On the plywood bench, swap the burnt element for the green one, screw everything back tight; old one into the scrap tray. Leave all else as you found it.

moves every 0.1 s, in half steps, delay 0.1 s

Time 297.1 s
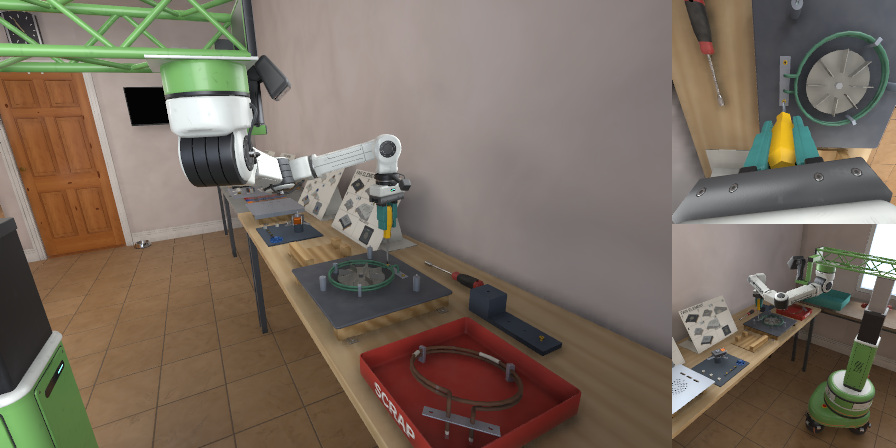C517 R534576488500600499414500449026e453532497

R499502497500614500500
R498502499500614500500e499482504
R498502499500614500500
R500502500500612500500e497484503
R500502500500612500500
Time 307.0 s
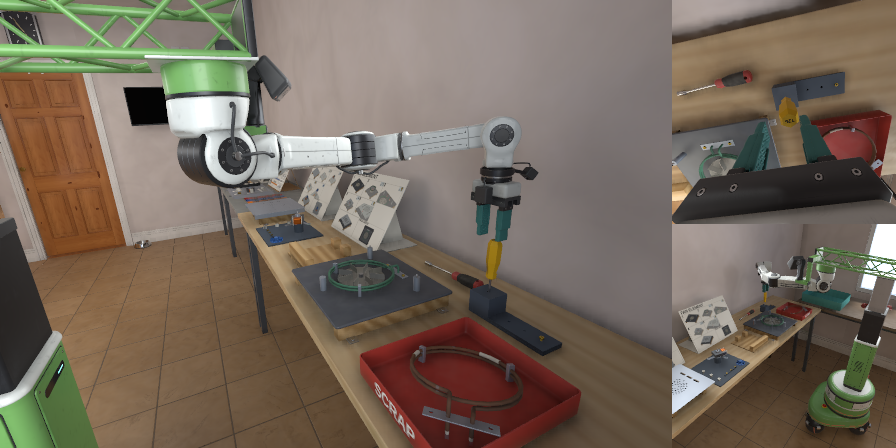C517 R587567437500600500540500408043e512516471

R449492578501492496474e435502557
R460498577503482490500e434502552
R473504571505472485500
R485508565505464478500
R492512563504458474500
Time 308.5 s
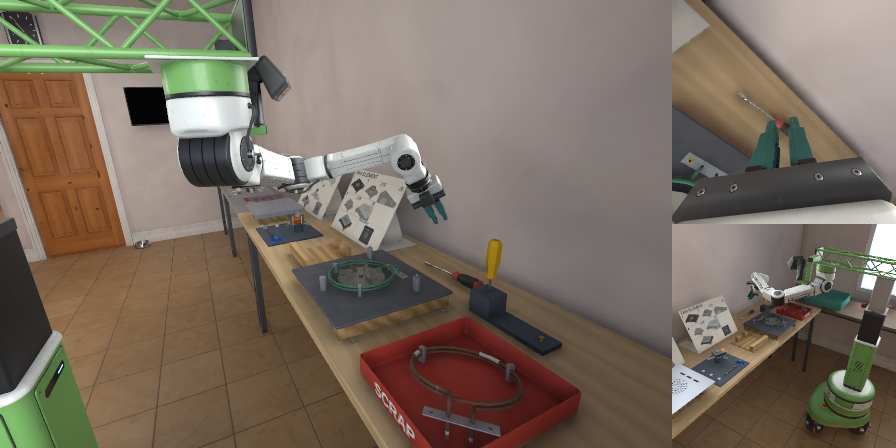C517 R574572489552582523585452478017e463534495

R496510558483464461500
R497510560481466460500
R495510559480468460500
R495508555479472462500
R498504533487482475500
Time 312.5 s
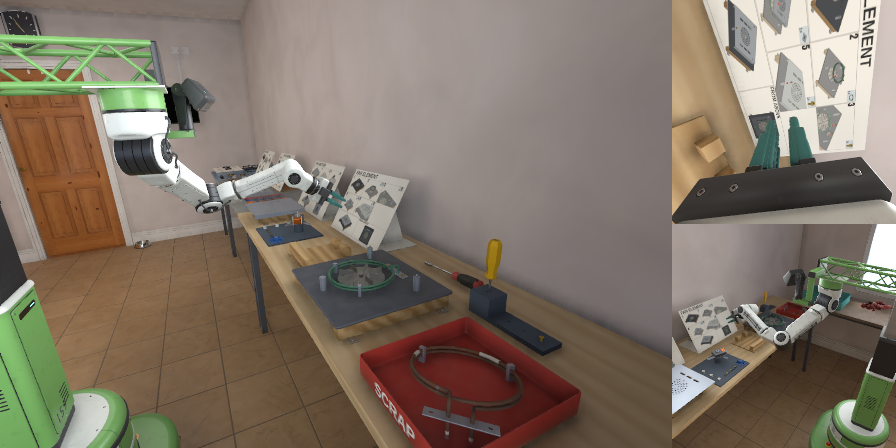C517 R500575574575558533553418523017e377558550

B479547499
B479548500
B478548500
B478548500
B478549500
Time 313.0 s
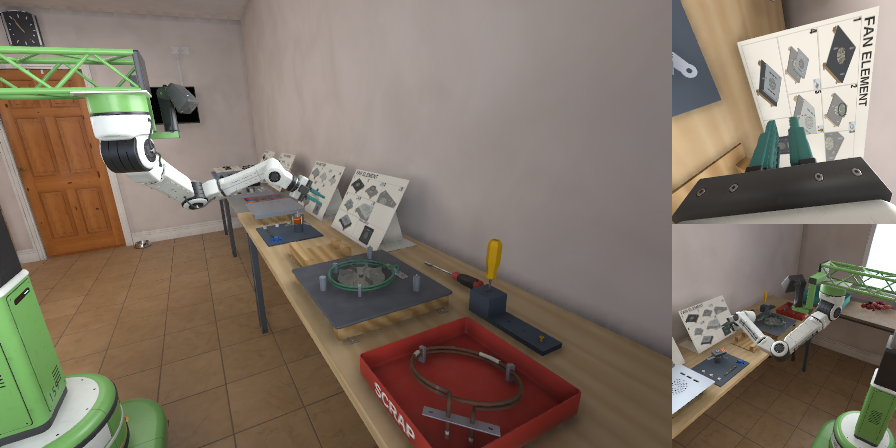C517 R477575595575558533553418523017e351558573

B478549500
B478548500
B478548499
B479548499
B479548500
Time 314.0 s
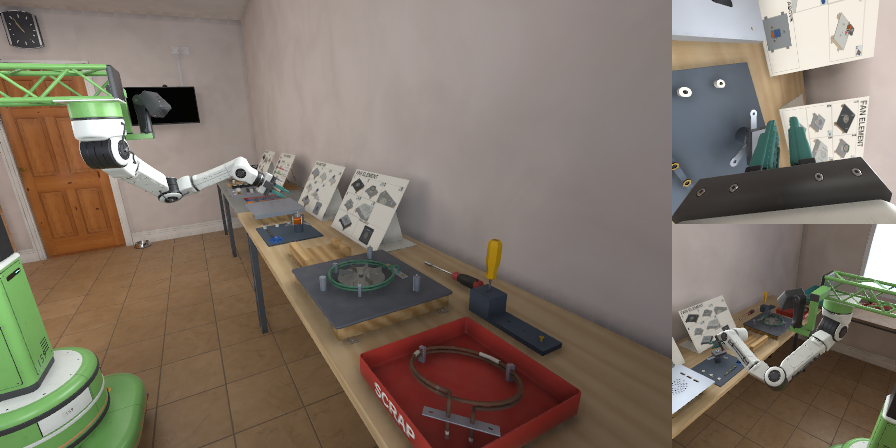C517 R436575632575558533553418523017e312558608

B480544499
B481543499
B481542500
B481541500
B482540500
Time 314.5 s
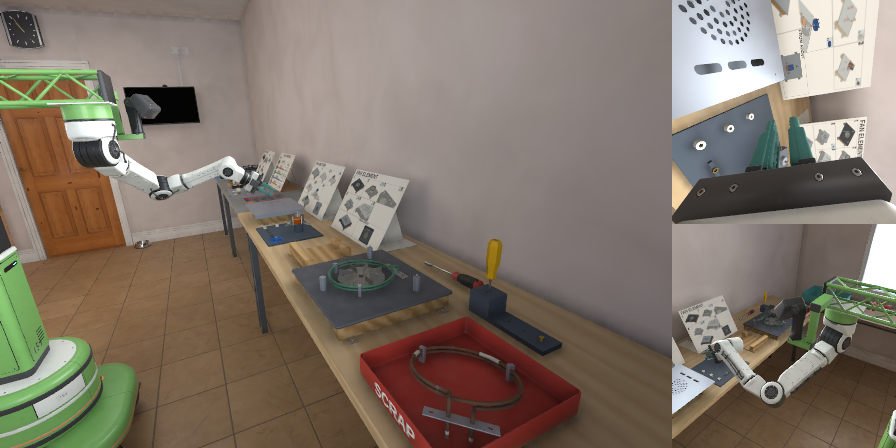C517 R417575650575558533553418523017e293558626

B483539500
B483538500
B483536500
B484534500
B485533500
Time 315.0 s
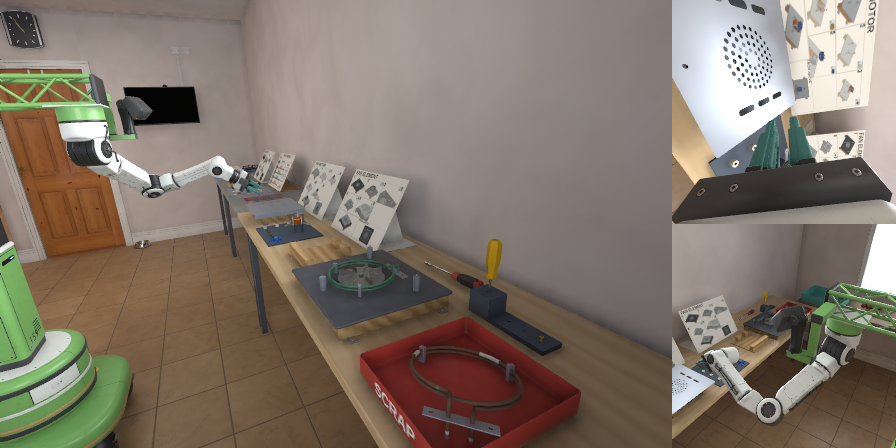C517 R399575665575558533553418523017e276558642

B486532500
B487530500
B487529499
B488527499
B489525500
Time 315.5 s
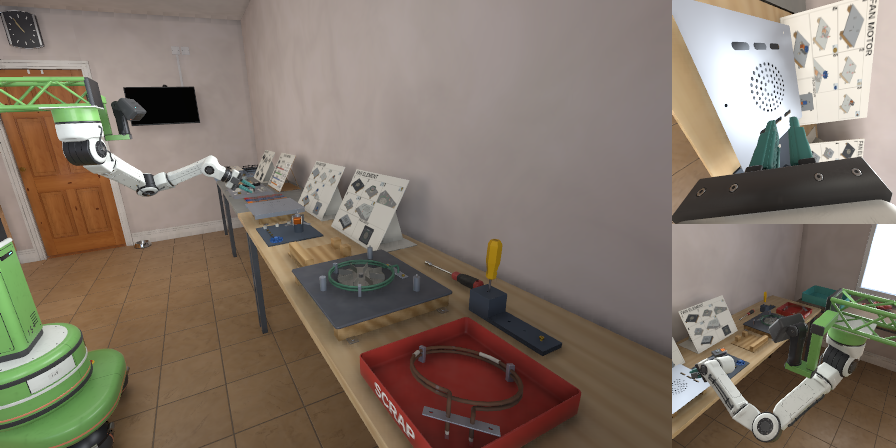C517 R386575677575558533553418523017e262558654

B489523500
B490521500
B491520500
B492518500
B493515500
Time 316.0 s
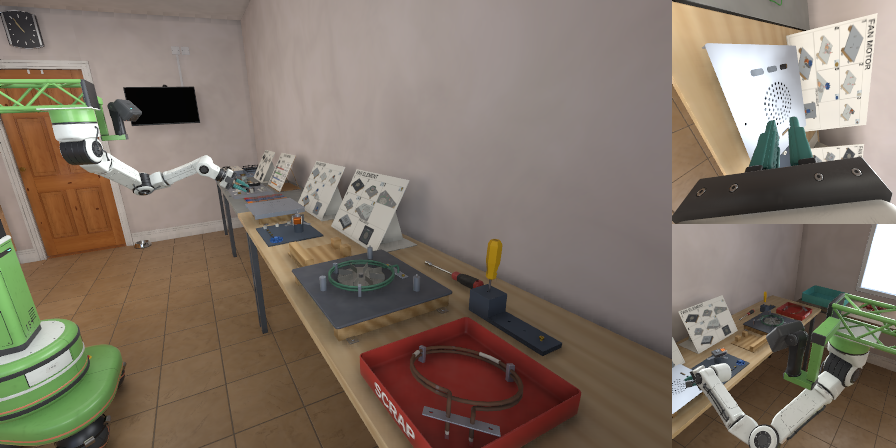C517 R376575686575558533553418523017e252558664

B494513500
B495512500
B496510500
B497507500
B498505500
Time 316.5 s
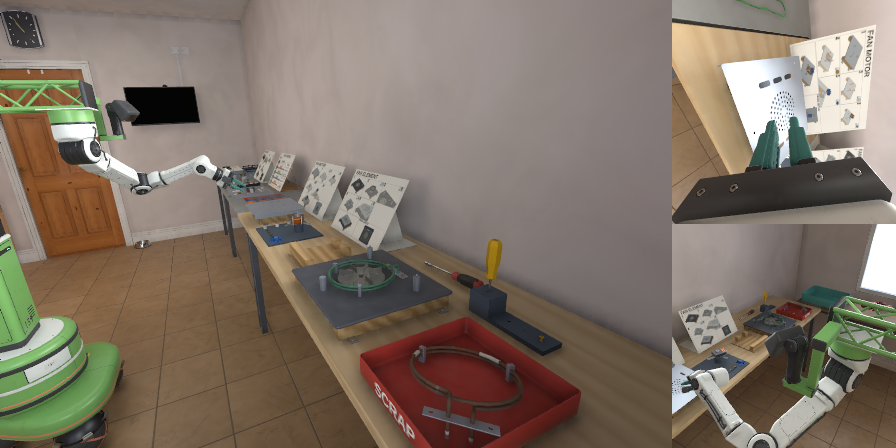C517 R371575691575558533553418523017e246558669

B498504500
hold
hold
hold
hold
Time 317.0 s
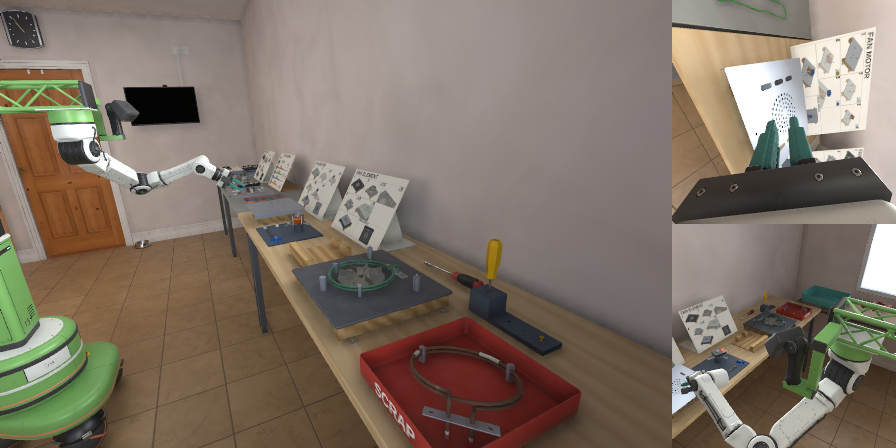C517 R370575692575558533553418523017e244558670

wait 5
R498518493506500487500
R496538488511500474500
R495546484512500470500
R493544483512500468500
R494544481512500468500
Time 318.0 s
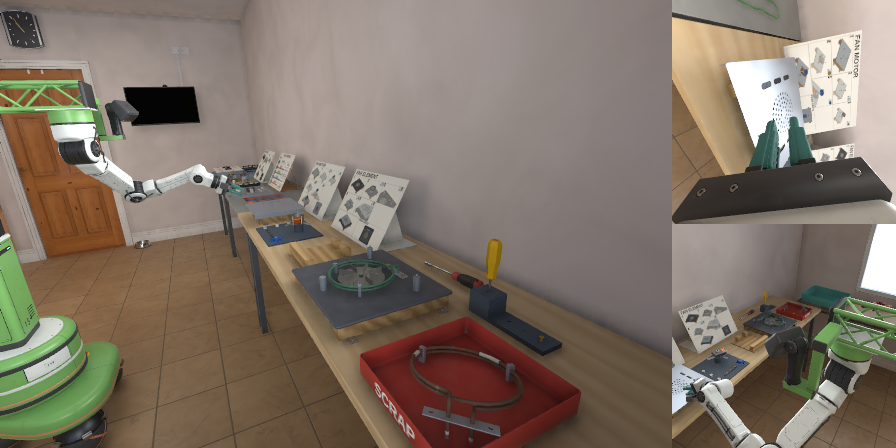C517 R369582690582544536541410517017e239569663

R493544483514500469500
R493544483514500471500
R493544483512500470500
R497542484512500470500
R504540489511500474500
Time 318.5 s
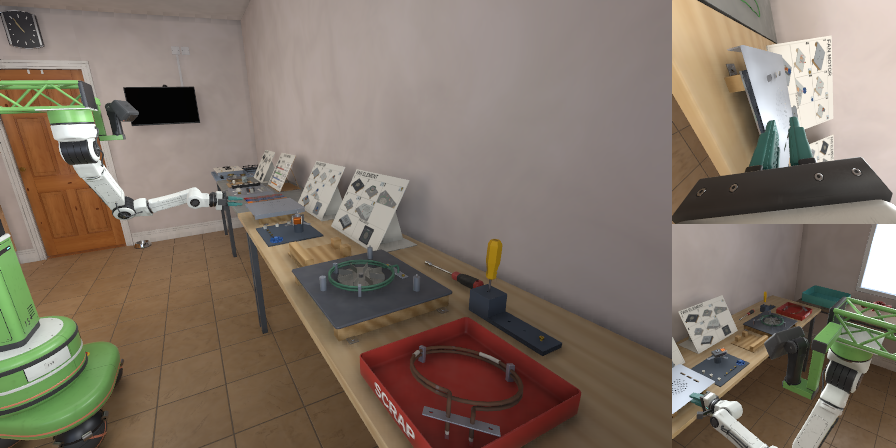C517 R368593685591515539514401506017e232585645

R519538500508500484500
R535532509505500491500
R543520516501500496500
R543506516
R541498518
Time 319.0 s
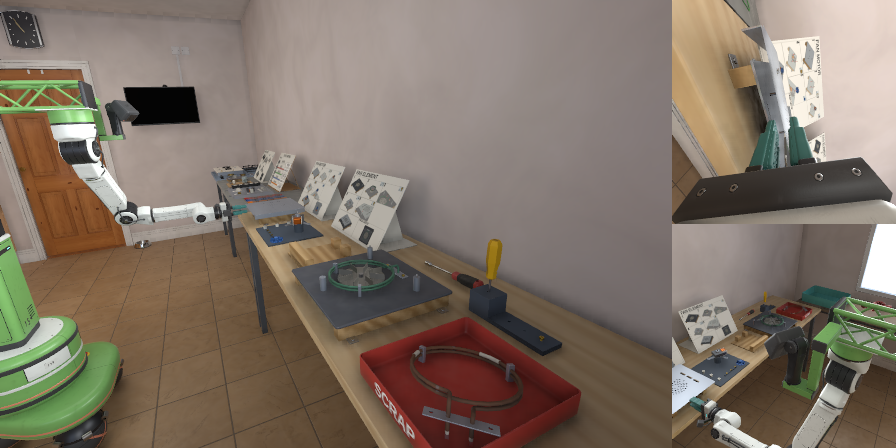C517 R374602686592500539500400499017e240589640

R537498516
R527498513
R518498508
hold
R502500501
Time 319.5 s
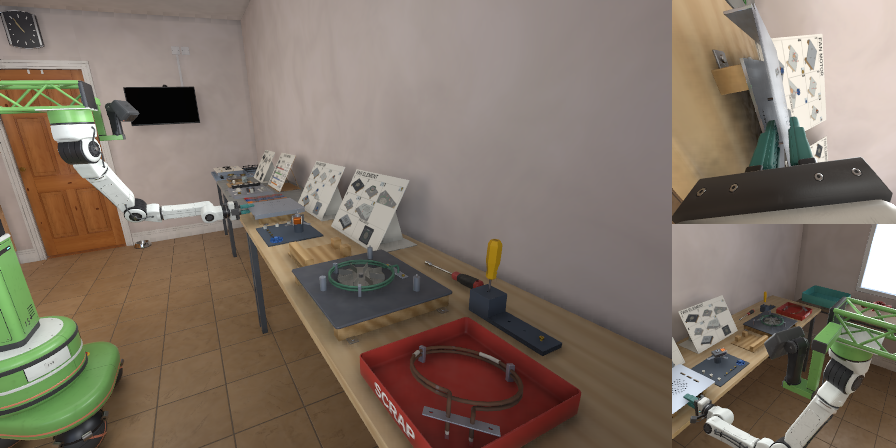C517 R382602689592500540500400500017e249587643

hold
R500500500500500500482
hold
R500498500
hold
hold
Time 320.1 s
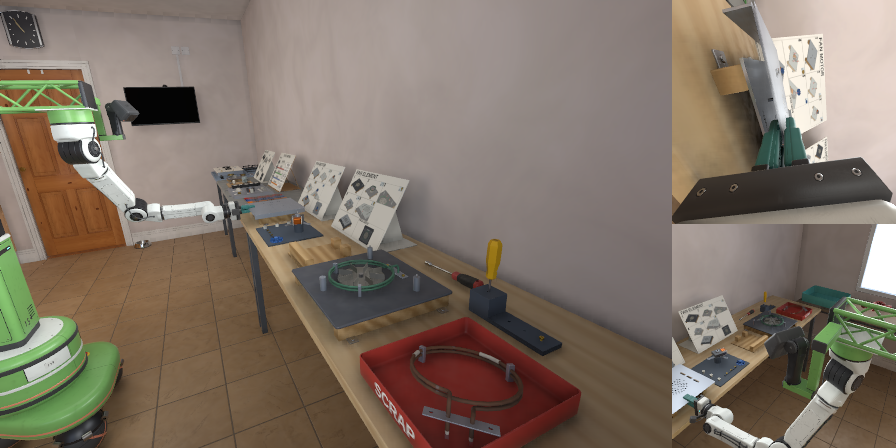C517 R383602690592500540500400500006e250586643

hold
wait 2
R498488499
R498474499
R500454500
R500438500
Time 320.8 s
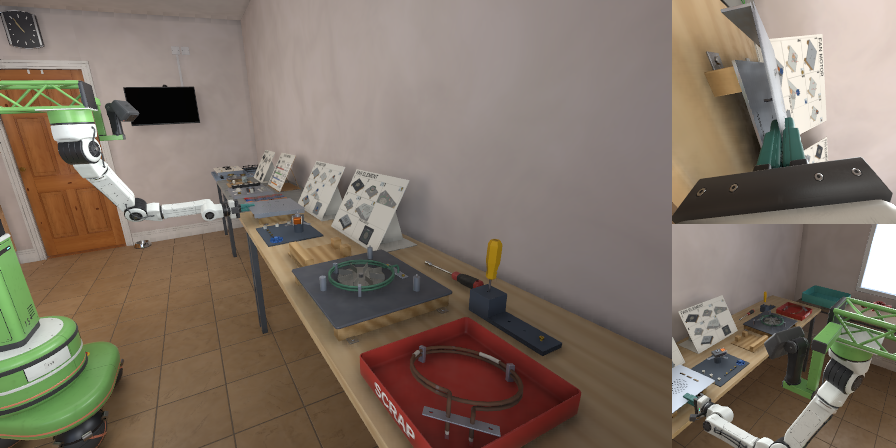C517 R383599690592501540501400500006e249586643

R499426497
R500416494
R501410484
R500410475
R500440481e504508489
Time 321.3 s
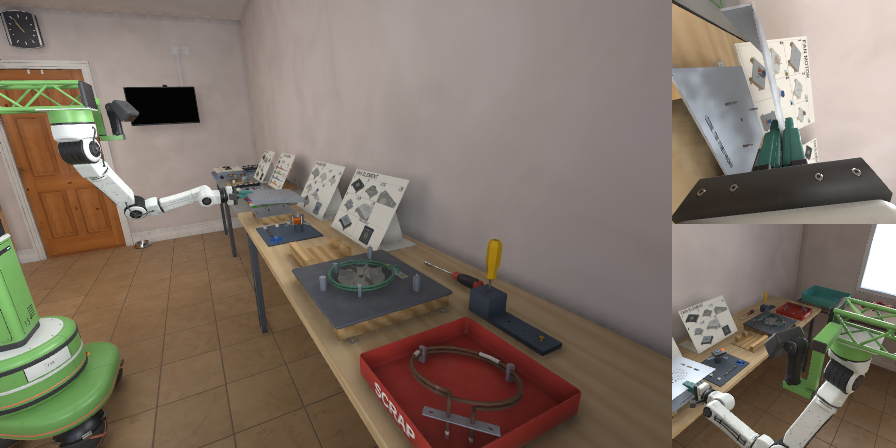C517 R383577686592503540503400500006e247584646

R500476494
R500496500
hold
hold
B500498500
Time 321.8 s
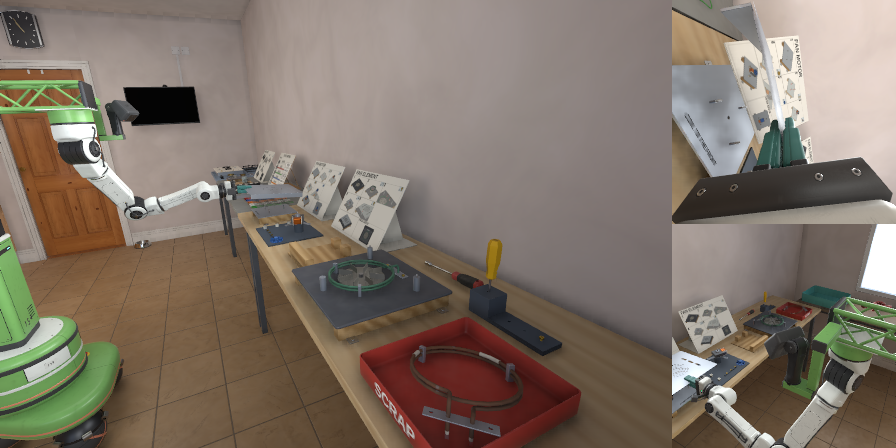C517 R383575686592502540502400500006e247585646

B500494500
B500489500
B501484500
B501480500
B500476501
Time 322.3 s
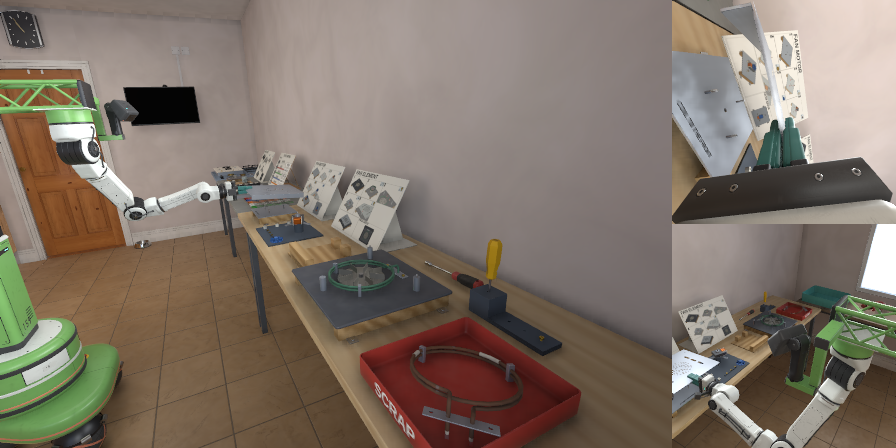C517 R385575680592502540502400500006e249585641

R498496499502500494500 B501471501
B501467500
R501498498502500494500 B501463500
R498492499 B501459501
R500494500500500494500 B501455501
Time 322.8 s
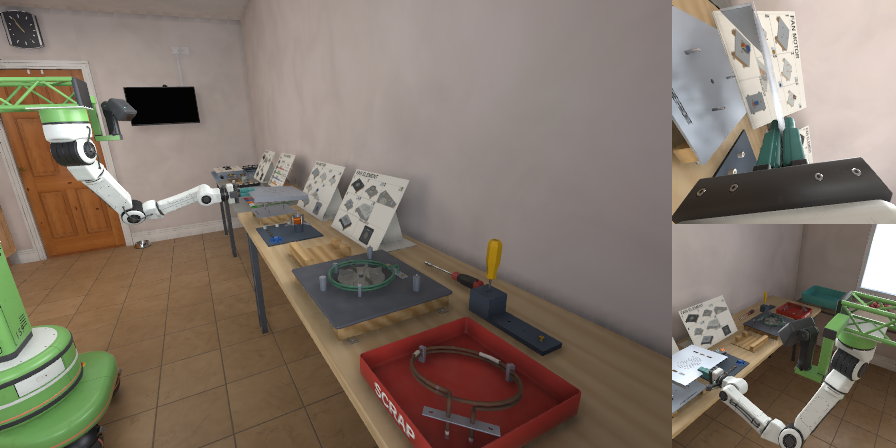C517 R392575665592501540501400500006e256585626

R501496498 B501452501
R501496498 B502448501
B502445501
B501442501
B501440501
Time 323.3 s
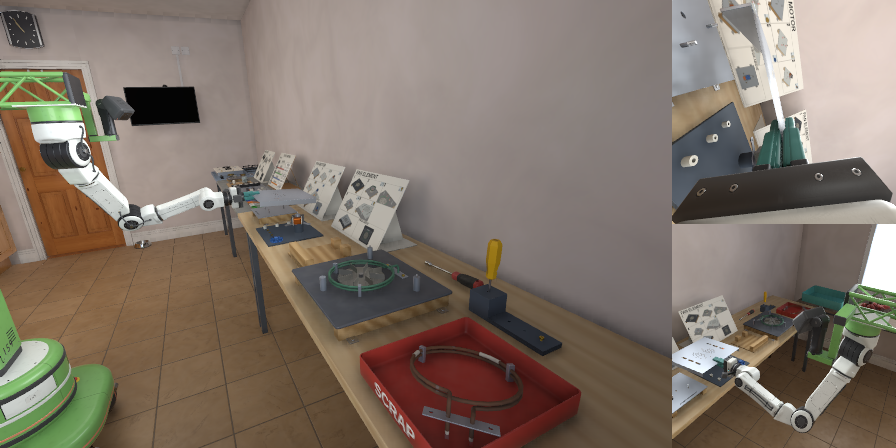C517 R404575640592500540500400500006e268585601

B502437501
B502435501
B502433501
B502432501
B502431501
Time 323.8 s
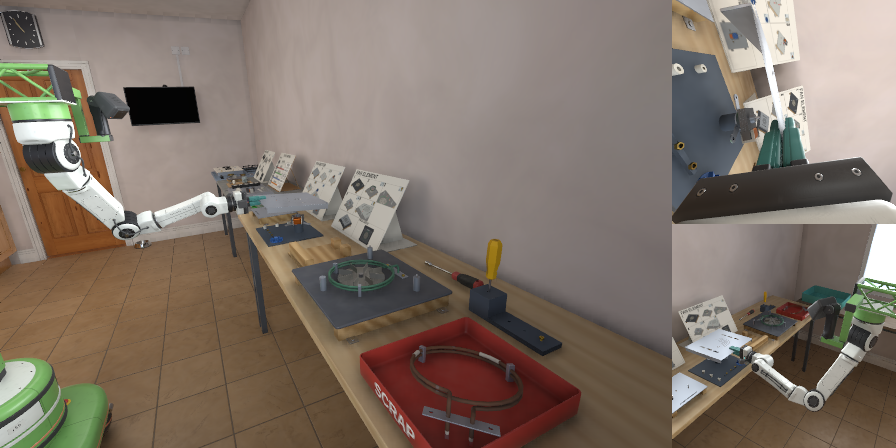C517 R419575608591500541500400500006e282585570

B502429501
B502428501
B502428501
B502429501
B502429501
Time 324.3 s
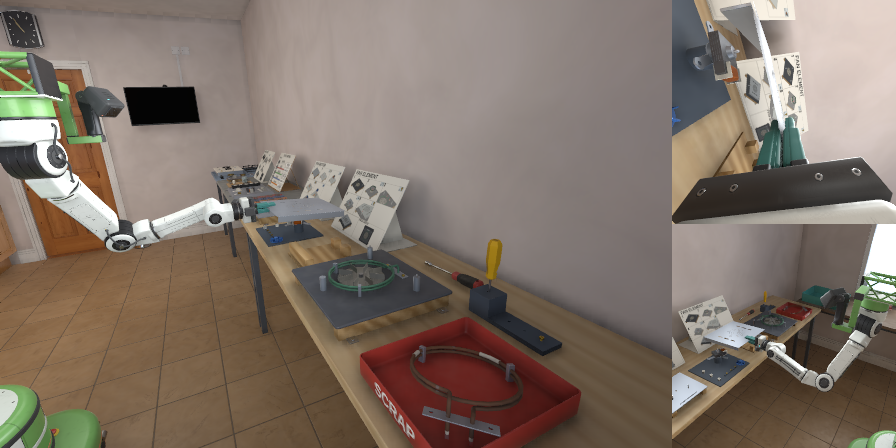C517 R435575573591500541500400500006e299585534

B502429501
B502429501
B502430501
B502432501
B502434501
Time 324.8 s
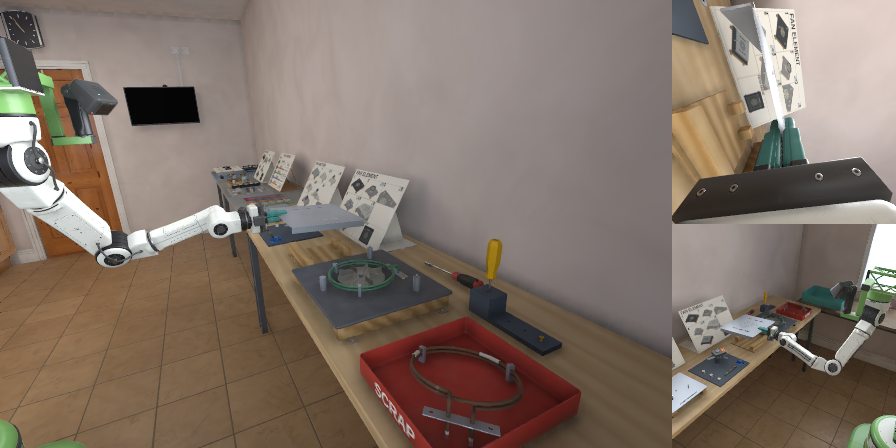C517 R452575539591500541500400500006e316585499

B502436501
B502438501
B501440501
B501443501
B502446501
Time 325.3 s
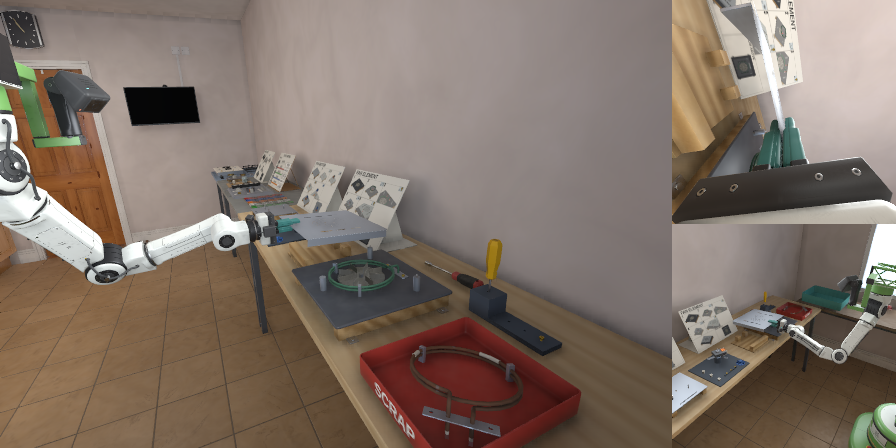C517 R466575509591500542500400500006e331585468

B502449501
B501453500
B501457500
B501460501
B501464501
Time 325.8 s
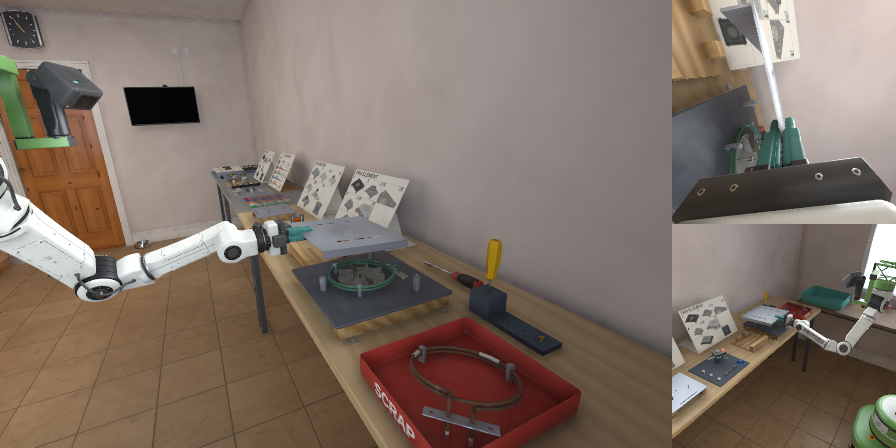C517 R478575486591500542500400500006e343585444

B501468500
B501472500
B501477501
B500481501
B500486500
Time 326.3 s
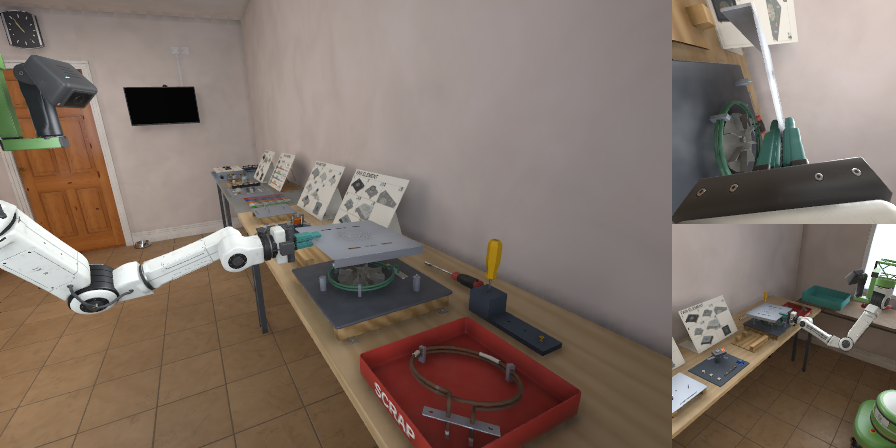C517 R485575472591500542500400500006e350585429

B500490500
B500495500
hold
hold
hold
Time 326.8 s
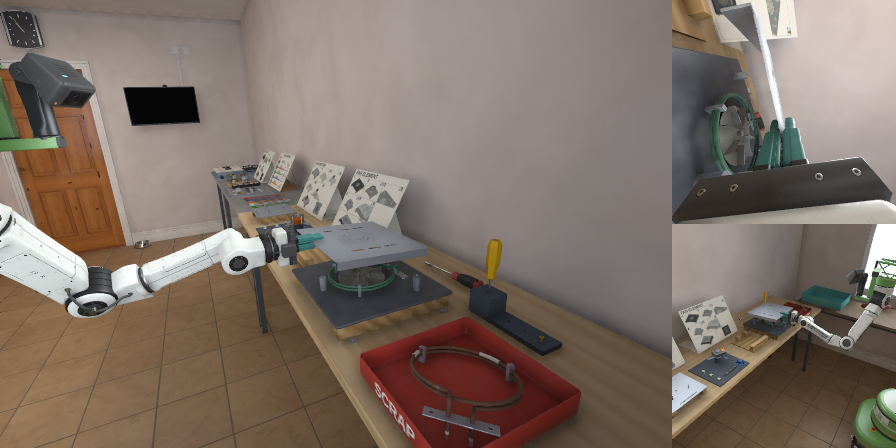C517 R486575469591500542500400500006e352585425

hold
hold
R501520484
R504544470501502496500
R504558468501504496500
R502552480
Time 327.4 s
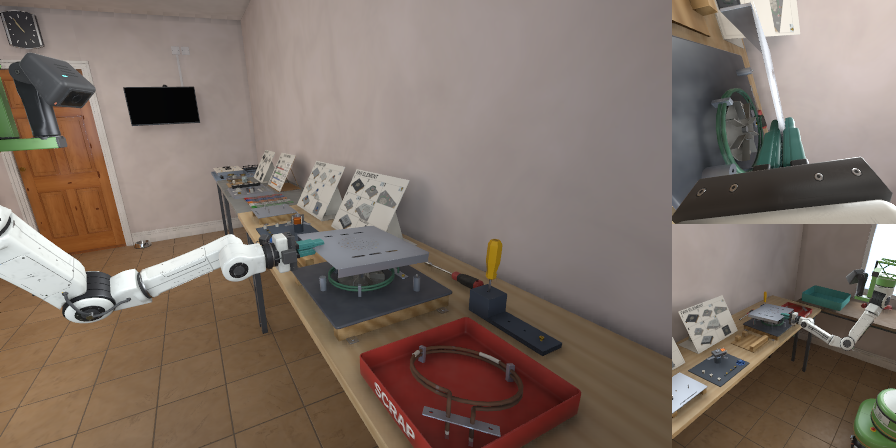C517 R487581465591500541500400500006e352588421

R500546487
R500536494
R500524500
R500518500
R498516499
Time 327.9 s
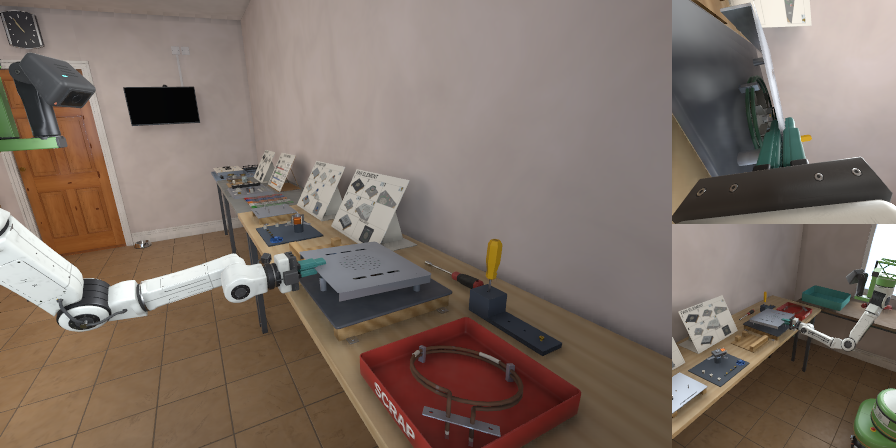C517 R487592463591499541499400500006e352590418

R498516499
R500516500500500500500
R500516500
R499510502
R498506499
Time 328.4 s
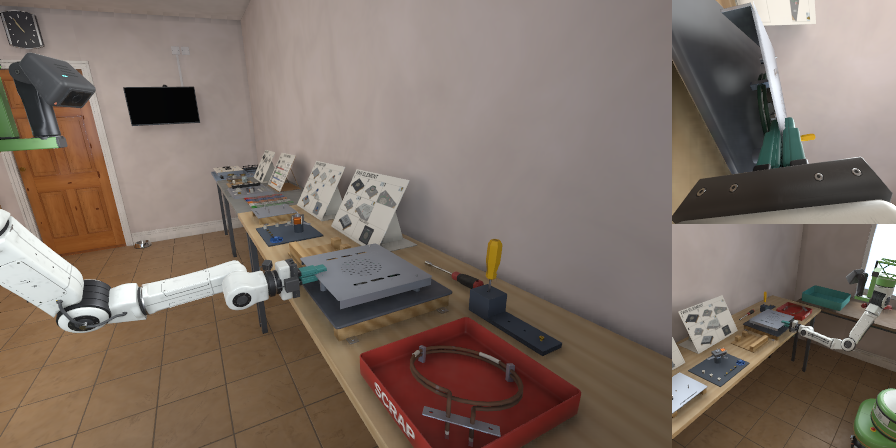C517 R487597463592499540499400500006e352590417

hold
hold
R500500500
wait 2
R499502502499500502512
hold
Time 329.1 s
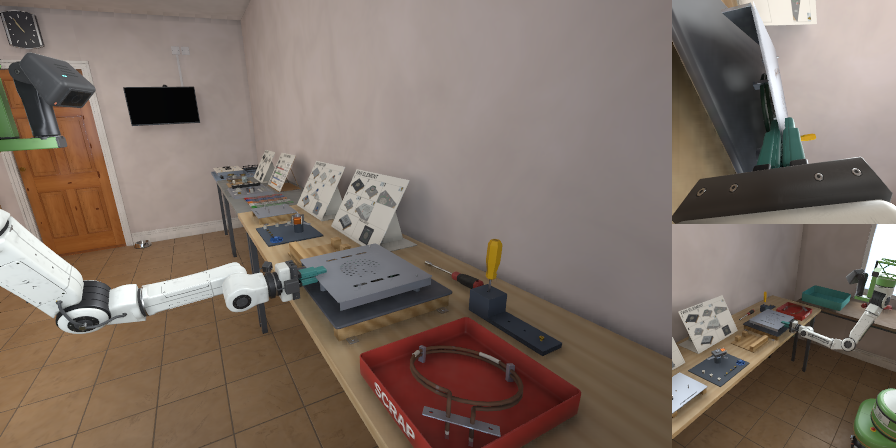C517 R487597463591499540499400500006e352590417

hold
R500500500
hold
hold
hold
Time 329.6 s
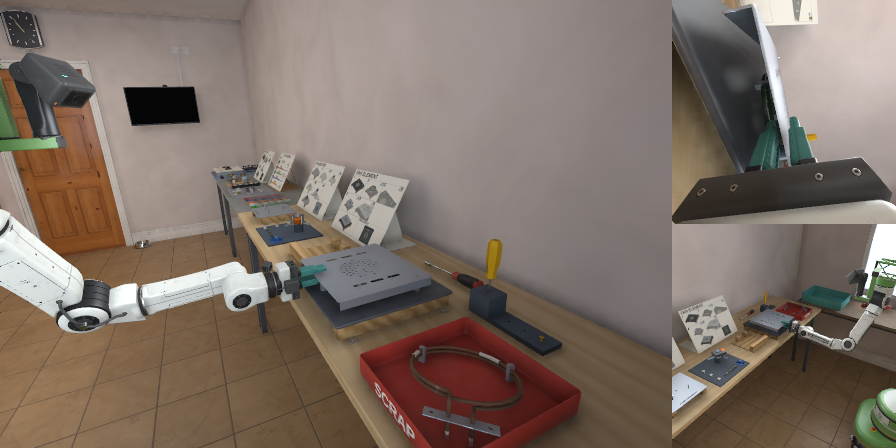C517 R487598463591500540500400500018e352590417

hold
R478500491
R456500481
R448498479
R451494477
R454466472496500501500
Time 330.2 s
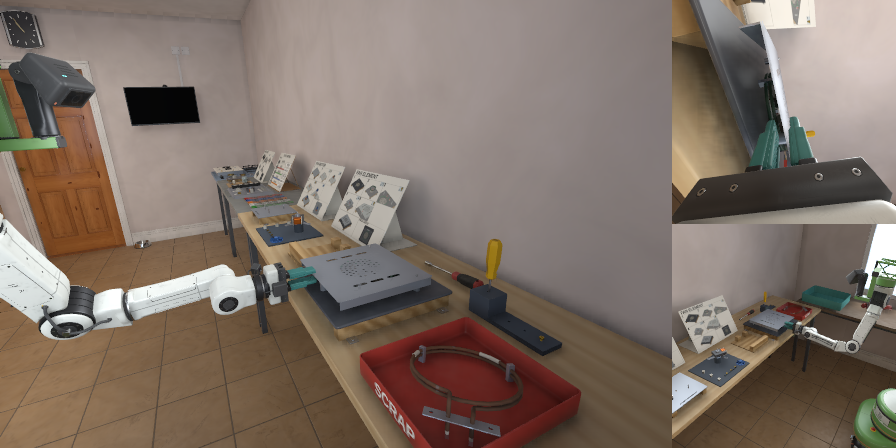C517 R478597459591500541500400500018e345592414

R465440465491500503500
R488450448475502506500
R510478430459502510500e520526446
R525494418450498511500e550536419
R529500413448496512500e563532411
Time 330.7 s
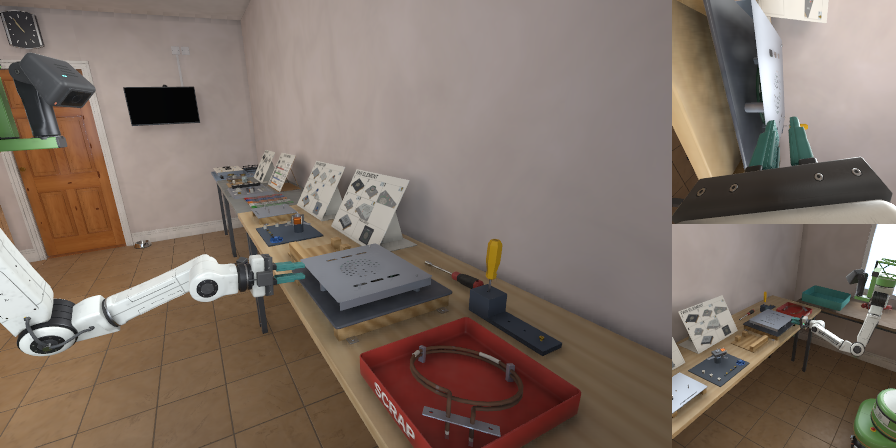C517 R475588443591517538506404527018e343597401

R528502414448494512500e564522428
R526506416448490512500e553506473
R526506416449488515500e546492521
R526502416449486515500e551482542
R527502412448484517500
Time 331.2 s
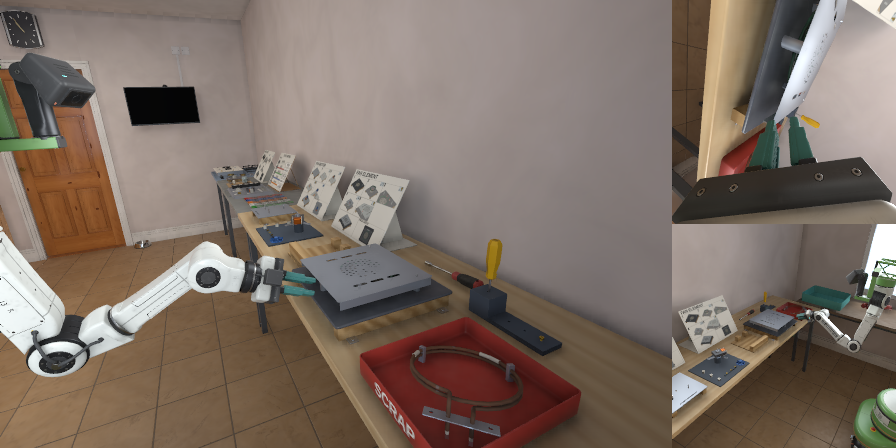C517 R482589423585542532512426566018e354599395

R527502412448482517500
R527502412450480517500
R525502409452478518500
R525502409453476520500
R525500409453474520500
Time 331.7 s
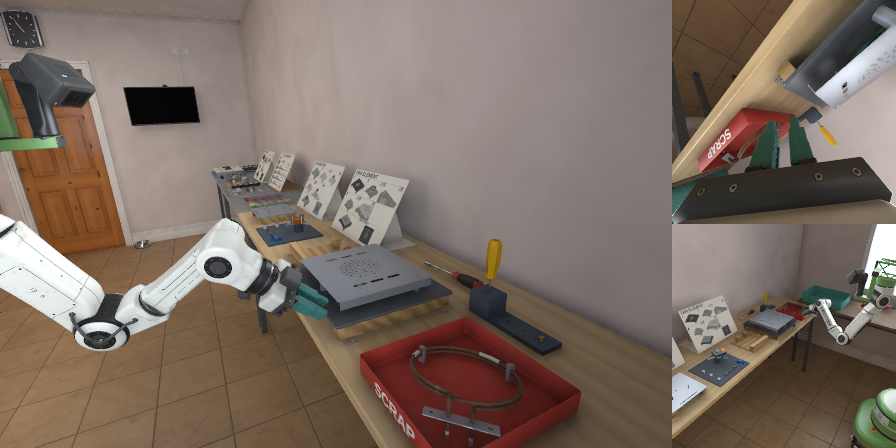C517 R489590399571567522505465593018e373592404

R525500411455472521500
R525502411457470522500
R525500411458470524500
R523500411460468525500
R523498411462466525500e575456464
